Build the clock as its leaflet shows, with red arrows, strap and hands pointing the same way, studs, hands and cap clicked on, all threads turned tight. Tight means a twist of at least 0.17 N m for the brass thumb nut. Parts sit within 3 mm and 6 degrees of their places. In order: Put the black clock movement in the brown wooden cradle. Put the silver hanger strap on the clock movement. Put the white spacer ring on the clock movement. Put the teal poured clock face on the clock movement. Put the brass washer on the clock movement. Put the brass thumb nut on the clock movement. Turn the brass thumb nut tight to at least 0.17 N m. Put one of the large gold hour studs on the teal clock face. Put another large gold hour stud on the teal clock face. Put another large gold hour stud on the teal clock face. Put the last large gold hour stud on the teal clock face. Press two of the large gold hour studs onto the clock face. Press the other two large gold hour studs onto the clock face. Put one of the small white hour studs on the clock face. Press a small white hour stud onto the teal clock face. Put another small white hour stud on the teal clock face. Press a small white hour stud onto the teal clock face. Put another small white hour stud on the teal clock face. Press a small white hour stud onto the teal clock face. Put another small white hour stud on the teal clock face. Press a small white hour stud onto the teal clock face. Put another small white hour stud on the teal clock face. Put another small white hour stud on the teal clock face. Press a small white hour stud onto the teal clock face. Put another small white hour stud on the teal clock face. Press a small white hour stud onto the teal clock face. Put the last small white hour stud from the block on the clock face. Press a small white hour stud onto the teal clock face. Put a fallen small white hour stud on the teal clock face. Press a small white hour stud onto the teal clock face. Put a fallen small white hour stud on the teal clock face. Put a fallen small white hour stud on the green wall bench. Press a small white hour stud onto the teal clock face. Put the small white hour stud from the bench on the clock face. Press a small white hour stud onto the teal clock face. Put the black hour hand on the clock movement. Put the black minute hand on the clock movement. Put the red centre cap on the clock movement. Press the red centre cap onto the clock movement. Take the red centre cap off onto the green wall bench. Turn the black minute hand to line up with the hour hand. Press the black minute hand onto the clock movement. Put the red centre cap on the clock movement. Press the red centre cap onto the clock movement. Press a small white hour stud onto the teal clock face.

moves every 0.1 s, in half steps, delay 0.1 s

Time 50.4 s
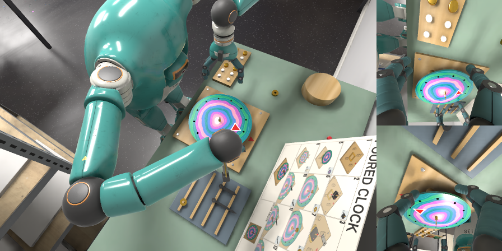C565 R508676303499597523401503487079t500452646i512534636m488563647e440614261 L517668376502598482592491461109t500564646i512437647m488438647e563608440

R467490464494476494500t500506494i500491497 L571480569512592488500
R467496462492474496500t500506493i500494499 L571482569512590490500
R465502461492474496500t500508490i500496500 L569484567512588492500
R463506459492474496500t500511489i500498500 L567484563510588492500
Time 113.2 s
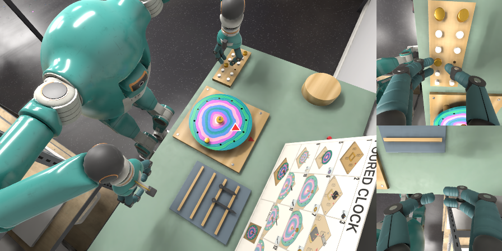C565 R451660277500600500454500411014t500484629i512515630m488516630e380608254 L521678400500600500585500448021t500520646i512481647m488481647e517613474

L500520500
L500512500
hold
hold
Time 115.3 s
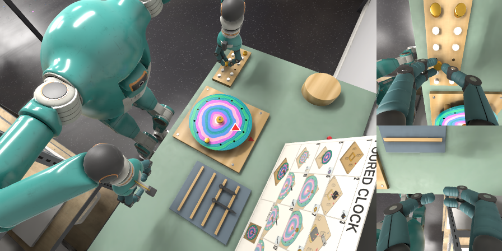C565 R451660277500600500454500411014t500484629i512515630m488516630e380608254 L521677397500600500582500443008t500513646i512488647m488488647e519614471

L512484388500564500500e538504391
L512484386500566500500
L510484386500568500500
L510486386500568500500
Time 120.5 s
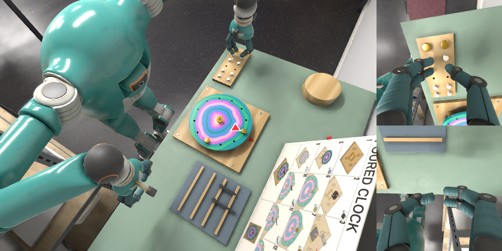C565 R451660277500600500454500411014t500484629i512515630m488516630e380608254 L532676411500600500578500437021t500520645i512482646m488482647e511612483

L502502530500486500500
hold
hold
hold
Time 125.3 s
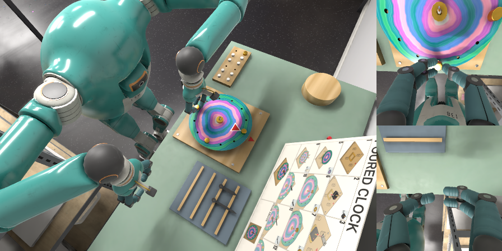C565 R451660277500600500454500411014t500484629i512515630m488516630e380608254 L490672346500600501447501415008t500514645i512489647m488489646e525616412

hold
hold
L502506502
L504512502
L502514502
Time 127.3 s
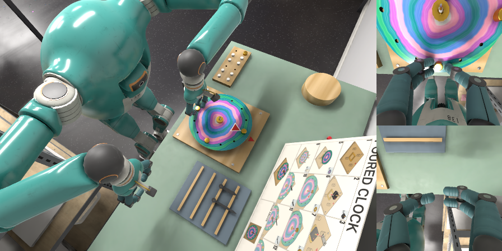C565 R451660277500600500454500411014t500484629i512515630m488516630e380608254 L491674347500600500447500415020t500519645i512482647m488482646e526618412

L508472510500494500500
L518474524500482502500
L541486553500462500500
L561502583500444500500
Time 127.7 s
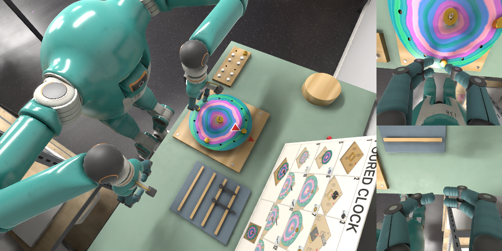C565 R451660277500600500454500411014t500484629i512515630m488516630e380608254 L494669350500600500456500410021t500519645i512481647m488482646e526615416

L571512597500436500500e510496622
L575512599500434500500e500496626
L573512599502434500500e490498620
L573512599502434500500e480498616
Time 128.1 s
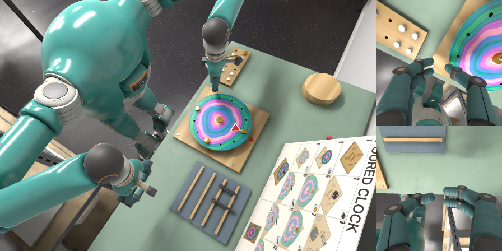C565 R451660277500600500454500411014t500484629i512515630m488516630e380609254 L509671371500600500502500400021t500519645i512481647m488482646e528614440

L573512597500434500500e472498610
L573512597500434500500e465498601
L573512597502436500500e461496591
L573512597502436500500e459494579
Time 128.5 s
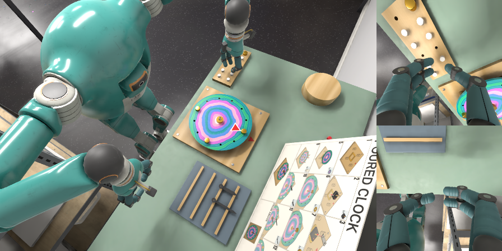C565 R451660277500600500454500411014t500484629i512515630m488516630e380608254 L525674393500600500550500413021t500519645i512481647m488482646e522614465

L567510589502440500500
L559508577500448498500
L543508557500462498500
L527504536500476500500
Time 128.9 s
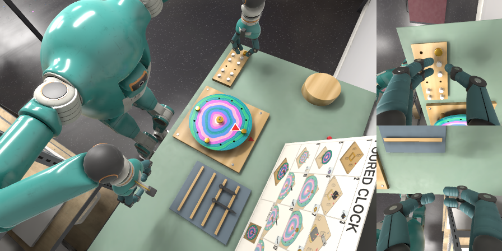C565 R451660277500600500454500411014t500484629i512515630m488516630e380608254 L539676411500600500581500441021t500519645i512481647m488482646e514613480

L512502516502488500500
hold
hold
hold
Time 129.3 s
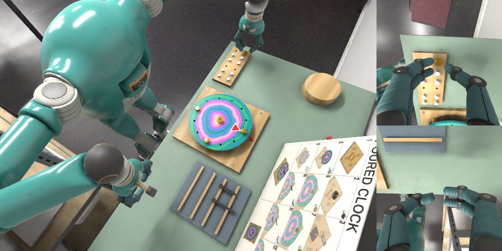C565 R451660277500600500454500411014t500484629i512515630m488516630e380608254 L542676414500600500585500448021t500519645i512481647m488482646e512613482

hold
L500512498
L500524498
L498526500
L498520500
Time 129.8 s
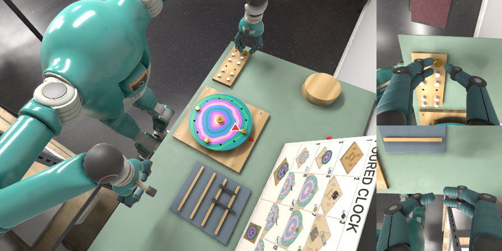C565 R451660277500600500454500411014t500484629i512515630m488516630e380608254 L542679414500600501585500448021t500519645i512481647m488482646e512614482

L500510500
L500504500
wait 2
Lt500496500i500505500m500505500
hold
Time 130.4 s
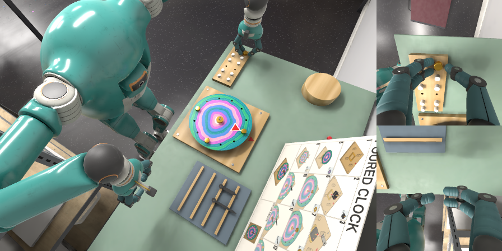C565 R451660277500600500454500411014t500484629i512515630m488516630e380608254 L541681414500600501585500448021t500519645i512482647m488482646e512614482

Lt500496500i500505500
Lt500496500i500505500m500505500
Lt500501500i500505500m500505500
Lt500501500i500505500m500505500
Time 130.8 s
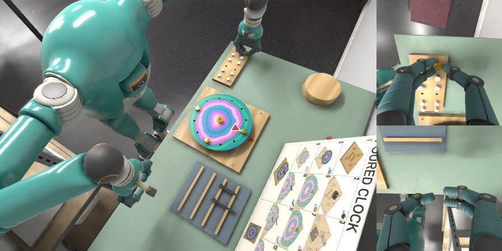C565 R451660277500600500454500411014t500484629i512515630m488516630e380608254 L541681414500600500585500448012t500516645i512487647m488487647e512614482

Lt500497499i500502499m500501499
Lt500493498i500502499m500501499
Lt500490497i500503498m500503498
Li500504498m500504498
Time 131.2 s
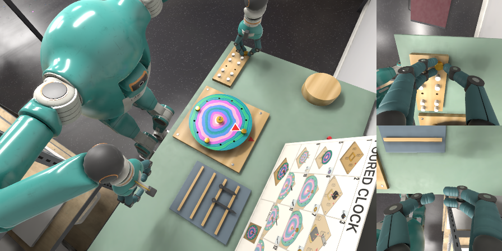C565 R451660277500600500454500411014t500484629i512515630m488516630e380608254 L541681414500600500585500448010t500516645i512489647m488489646e512614482

L500496500t500492497i500506498m500506498
L500488500i500507497
L498476492498506500500
L494468478500516500500m500506498
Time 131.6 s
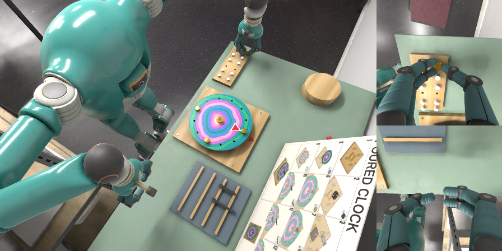C565 R451660277500600500454500411014t500484629i512515630m488516630e380608254 L541680414500600500585500448008t500513645i512488647m488489646e512614482

L485470452500534500500
L477480424500556500500
L471486404500572500500e543504427
L466490398500576500500e543502415
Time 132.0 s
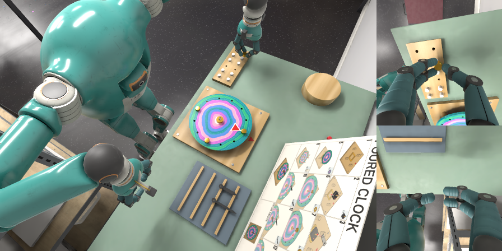C565 R451660277500600500454500411014t500484629i512515630m488516630e380608254 L538675404500600500569500428008t500514645i512489646m488489646e517614475

L464492397500578500500e539502409
L466492398500576500500
L469492400500576500500
L468490398498578500500
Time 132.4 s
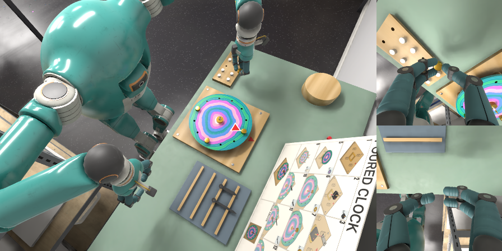C565 R451660277500600500454500411014t500484629i512515630m488516630e380609254 L531673382500600501519501402008t500514645i512489646m488489646e525615456

L469490400498574500500
L469492406500570500500
L475498426500556500500
L485504452498536500500
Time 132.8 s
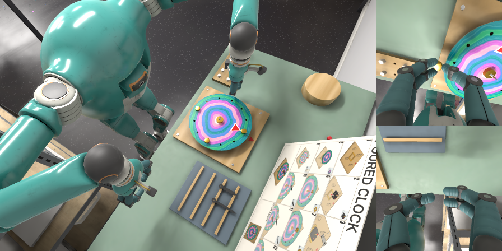C565 R451660277500600500454500411014t500484629i512515630m488516630e380609254 L524671360500600500463500407008t500514645i512489646m488489646e529617435

L494508476498520500500
hold
hold
hold
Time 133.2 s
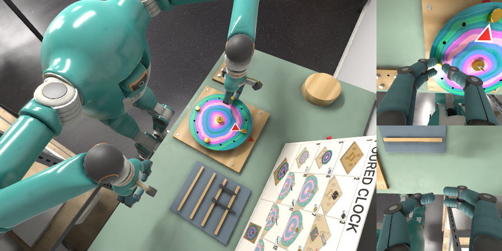C565 R451660277500600500454500411014t500484629i512515630m488516630e380609254 L522672353500600500447500415008t500514645i512489646m488489646e529618428

hold
hold
L498506502
L498512502
L500514502
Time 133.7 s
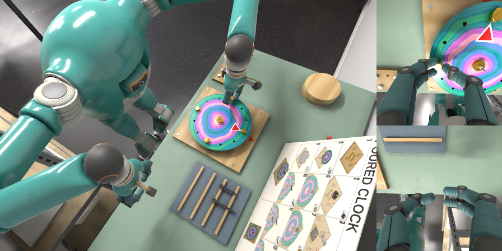C565 R451660277500600500454500411014t500484629i512515630m488516630e380608254 L521673354500600500447500415008t500514645i512489646m488489646e529618428

L500512502
hold
L500502500
hold
